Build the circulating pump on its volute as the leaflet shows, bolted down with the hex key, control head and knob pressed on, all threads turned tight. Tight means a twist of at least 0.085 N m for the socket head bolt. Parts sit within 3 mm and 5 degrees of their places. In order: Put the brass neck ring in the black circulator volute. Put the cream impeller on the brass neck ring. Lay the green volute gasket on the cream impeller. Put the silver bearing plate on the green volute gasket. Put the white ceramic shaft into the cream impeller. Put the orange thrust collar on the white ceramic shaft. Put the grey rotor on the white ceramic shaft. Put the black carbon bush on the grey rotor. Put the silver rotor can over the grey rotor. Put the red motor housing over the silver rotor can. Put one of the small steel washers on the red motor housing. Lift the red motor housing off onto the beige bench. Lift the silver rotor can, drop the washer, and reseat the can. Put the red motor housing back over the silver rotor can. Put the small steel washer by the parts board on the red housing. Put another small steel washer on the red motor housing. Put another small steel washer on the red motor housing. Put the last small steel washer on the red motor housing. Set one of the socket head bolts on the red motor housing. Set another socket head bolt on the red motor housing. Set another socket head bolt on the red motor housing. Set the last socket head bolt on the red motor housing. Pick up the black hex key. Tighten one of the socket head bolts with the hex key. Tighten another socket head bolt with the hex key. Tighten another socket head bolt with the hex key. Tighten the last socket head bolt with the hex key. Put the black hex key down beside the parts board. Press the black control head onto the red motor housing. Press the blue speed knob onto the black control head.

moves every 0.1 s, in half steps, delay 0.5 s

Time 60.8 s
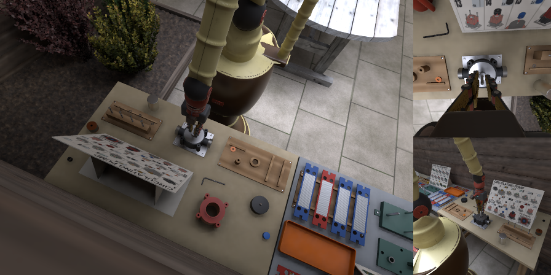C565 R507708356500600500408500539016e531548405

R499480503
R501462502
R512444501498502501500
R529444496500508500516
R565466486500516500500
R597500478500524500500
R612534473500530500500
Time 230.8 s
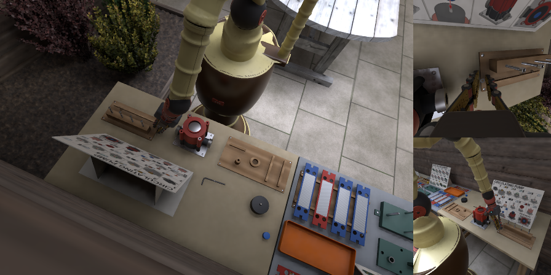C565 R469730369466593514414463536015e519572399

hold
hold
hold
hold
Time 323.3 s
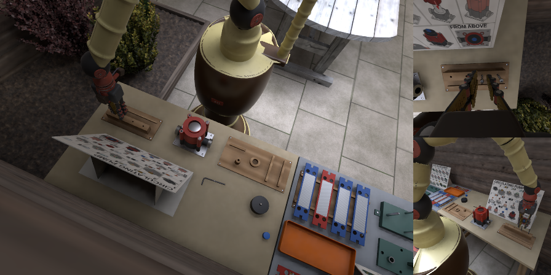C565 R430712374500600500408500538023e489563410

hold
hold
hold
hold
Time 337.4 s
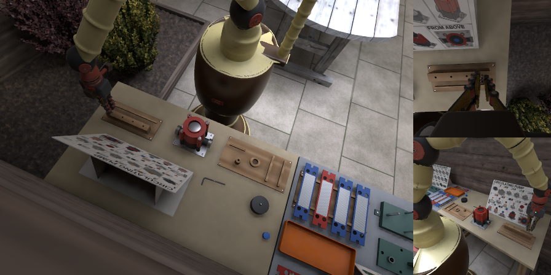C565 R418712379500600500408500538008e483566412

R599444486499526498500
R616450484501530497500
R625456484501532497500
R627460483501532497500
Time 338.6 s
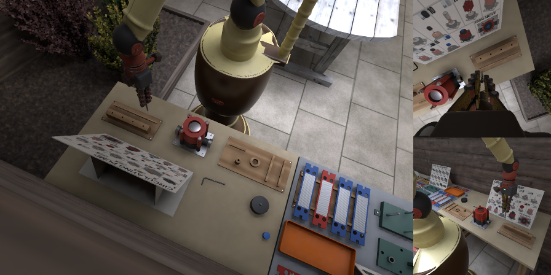C565 R462683373498600500430499572008e522541422

R560500493500516496500
R534506496500510496500
R512504498
R503502501
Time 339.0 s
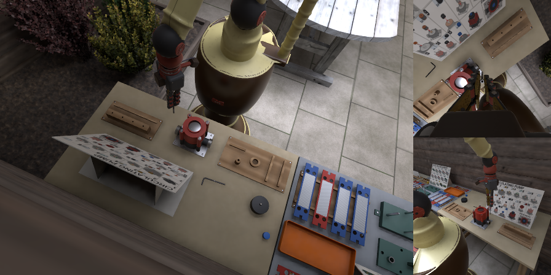C565 R489678369498600500450499587008e537536428

hold
hold
hold
hold
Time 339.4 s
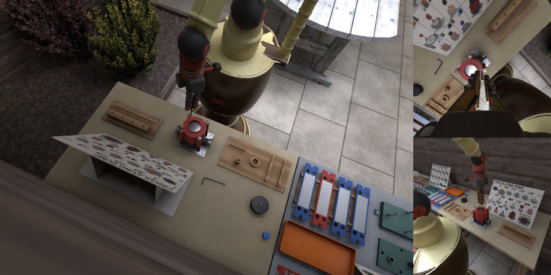C565 R503678367499600500461500592008e542536431

R499496503
R497498504
hold
hold
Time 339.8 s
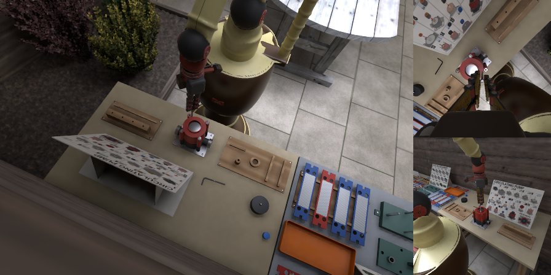C565 R503679367500600500462500592008e542536431

hold
hold
hold
hold
hold
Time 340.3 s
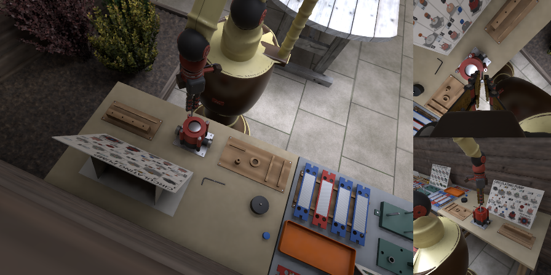C565 R503679367500600500462500592008e542536431

R497498506
R495500507
R494502510
R494504510
R494504510
R496504509
R496504509
R497506506
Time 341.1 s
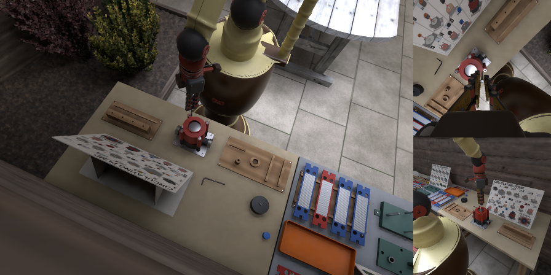C565 R502679368500600500462500592008e542536431

R497506504
R499508503
R499508503
R499508503
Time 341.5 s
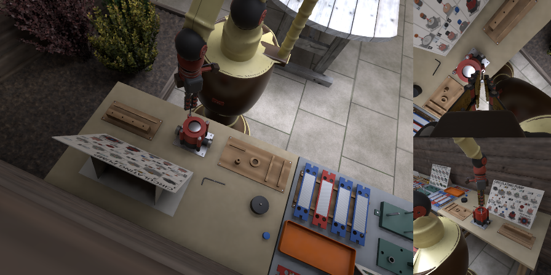C565 R501680369500600500462500592008e541536431

R499506503
R501504502
hold
hold
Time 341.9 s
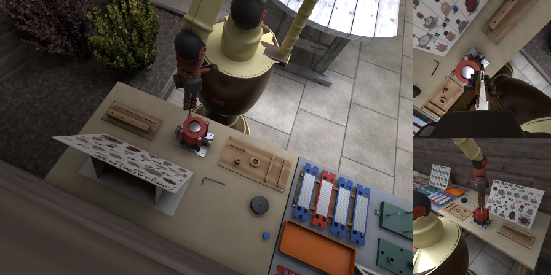C565 R501682370500600500462500592008e540536430

R499498503
hold
R499504503
R499516503
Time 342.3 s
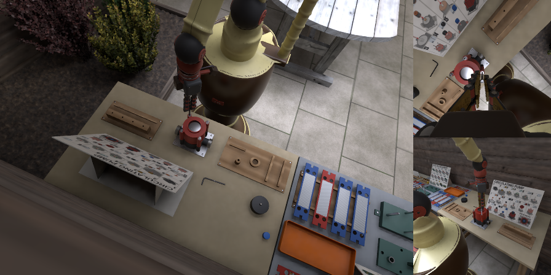C565 R501684370500600500462500592008e539537428

R501532502
R500544500
R498548501
R499544503498500501500
R499532503
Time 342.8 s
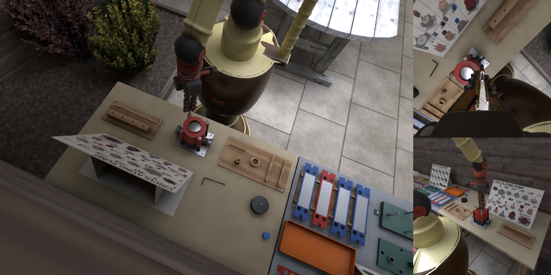C565 R501685370500600500462500592008e539537428

R502520504
R501510502
hold
hold
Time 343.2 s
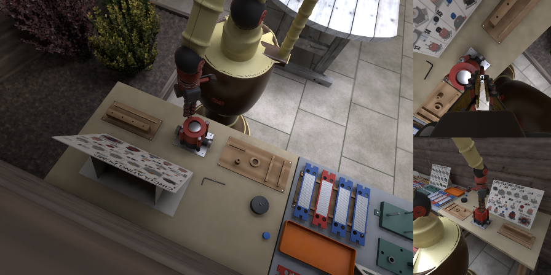C565 R500695369500600501462500592008e535540422

hold
R499498503500500500510
R499498503500500500507
hold
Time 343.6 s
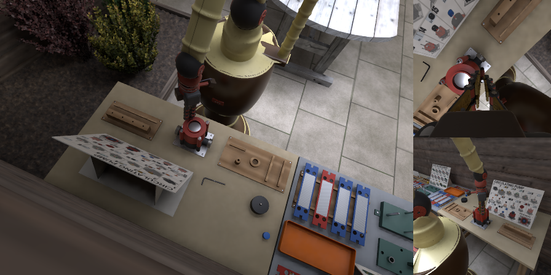C565 R501699370500600500462500592009e533542418

hold
hold
hold
hold
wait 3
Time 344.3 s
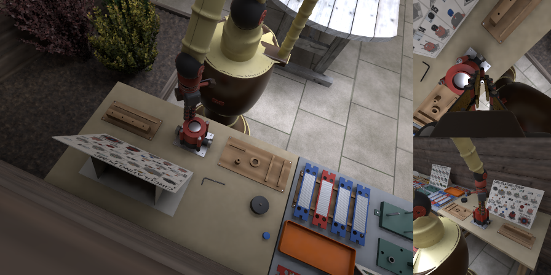C565 R501699370500600500462500592011e532543418

R501480502
R502462499500496500500
R508444485498480501500
R517438468500458500497
R526448450500440500500
R529466439502426499500
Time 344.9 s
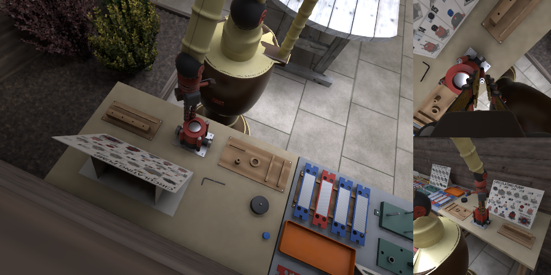C565 R501699370500600500462500592015e532543418

R532486436502420499500
R531496434500420500500
R533508438500420500500
R533516438499420498500
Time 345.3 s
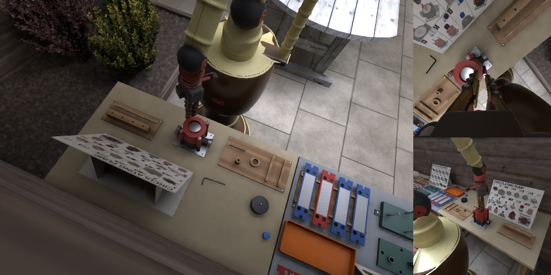C565 R502690366499600499449500586015e537539423

R533524438499420498500
R530532437497420499500
R530540437497420499500
R530548437499422498500
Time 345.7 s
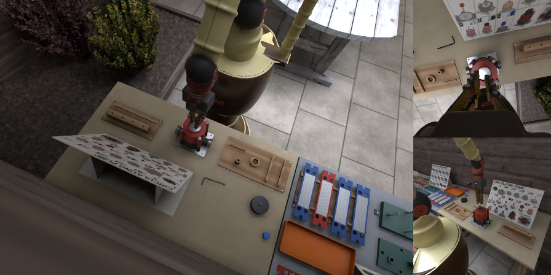C565 R509686353499600500411499546012e538539418

R533560438499422498500
R533570438497420499500
R531580438497420499500
R529586439497424499500
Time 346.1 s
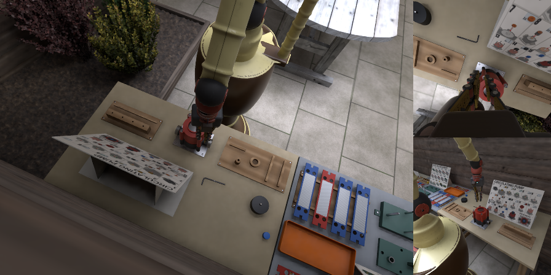C565 R516691339499600501400499490012e538544406

R525584448497436499500
R519572463497450499500
R512550476496466500500
R507530487496480500500
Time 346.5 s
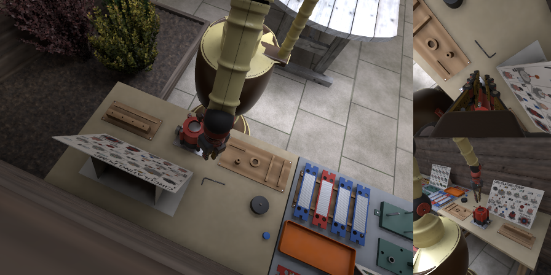C565 R522703325500600501422500438012e538553390

R503512496498490501500
hold
R498498501
hold
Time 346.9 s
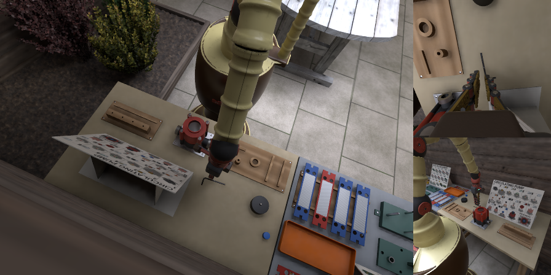C565 R528721314500600501459501409012e538566375

hold
hold
hold
hold
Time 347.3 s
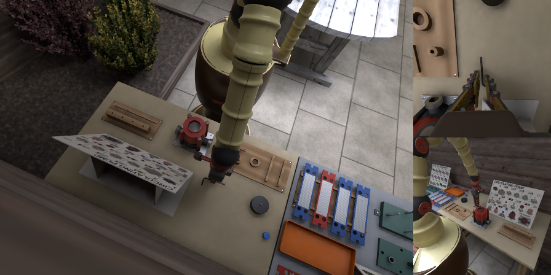C565 R529725312499600500468500405012e539569372

hold
R497512504499500498500
R496526505499498498500
R496532505
R496524502
R500518504
R500510504
R500508504
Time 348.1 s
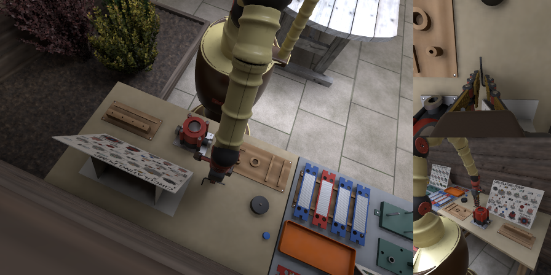C565 R529726312500600500468500405012e539570371

hold
hold
R499508503500500500494
R499508503500500500494
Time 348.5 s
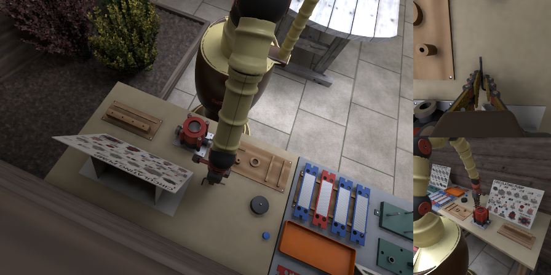C565 R528732312500600500469500405012e538573368

R500508504498500501494
hold
hold
R498508501499500498495
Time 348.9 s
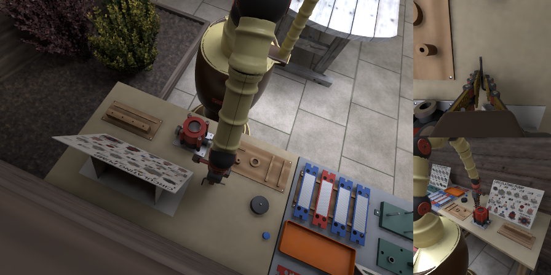C565 R528732312500600500469500405012e538574368

hold
R499506498498500501500
hold
hold
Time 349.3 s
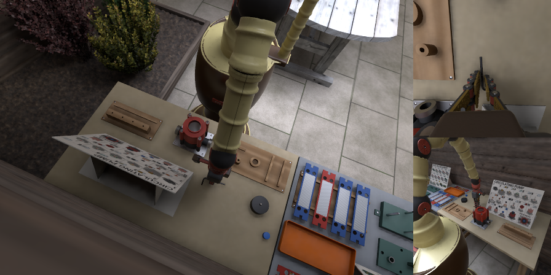C565 R528732313500600500469500405009e538574368

hold
hold
hold
hold
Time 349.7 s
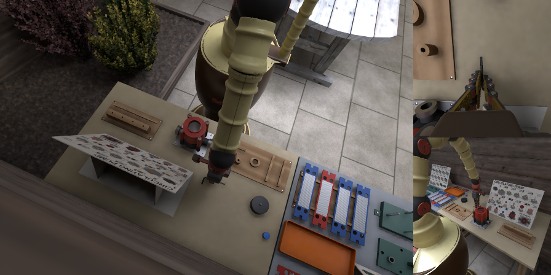C565 R528732313500600501469501405005e538574368

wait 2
R498492501
R501474502503500501500
R511452512519494506500
R525436525537486514500
R535436536549480528500
R538442539555476541500
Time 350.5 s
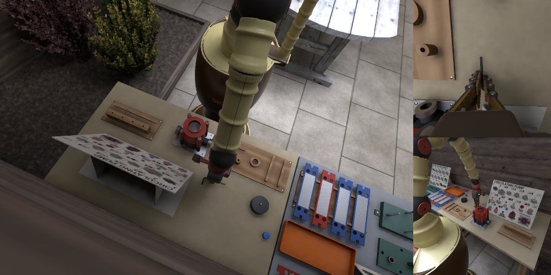C565 R528732313500600500469500405005e538574368

R538450539551474554500
R537454537542472562500
R536460538528466566500
R535464536518462568500
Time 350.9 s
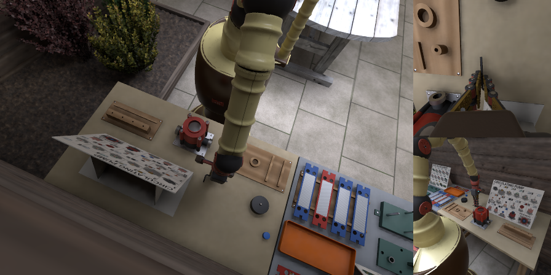C565 R531724315495599513473511404005e542571368

R534468534506456567500
R534474530495452564500
R534480530485448558500
R535484527478444552500
